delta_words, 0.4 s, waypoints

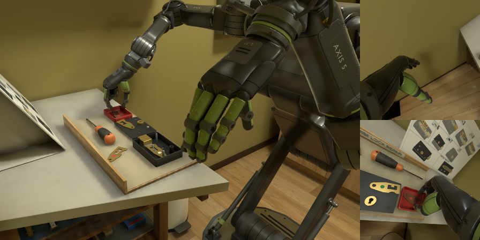R -215 419 949, 0 100 0, -93 0 -37, 17, tips 14 24 124, 15 68 125, 6 45 64, -10 42 57, -22 41 52. L 64 205 372, 0 100 0, 80 0 60, 96, tips 15 12 123, 21 -106 124, 4 -106 125, -13 -107 122, -28 -104 102. Base. Camera 470, 1 44 90, 100 -2 0

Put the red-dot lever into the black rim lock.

R up 17 near 1 tipaway 0 close 1t501500500i500501500m500497508r500498507l500499505 B500500500
